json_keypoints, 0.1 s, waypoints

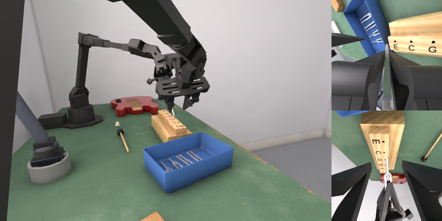R 384 -38 154, 8 64 -76, -100 4 -6, 45. L 387 33 167, 2 -59 -81, 34 76 -55, 4. Camera 152 -547 302, 34 90 -27, 93 -36 -4
{"right": {"points": [374.4, -115.5, 245.5, 415.9, -39.7, 156.2, 351.4, -37.0, 152.0]}, "left": {"points": [384.0, 104.2, 264.2, 390.7, 42.4, 160.8, 382.5, 24.2, 173.9]}}

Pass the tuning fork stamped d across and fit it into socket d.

{"right": {"points": [373.5, -116.3, 270.5, 424.1, -56.3, 171.4, 344.8, -52.2, 165.3]}, "left": {"points": [401.6, 142.3, 290.9, 405.8, 106.4, 176.0, 399.1, 88.8, 183.0]}}
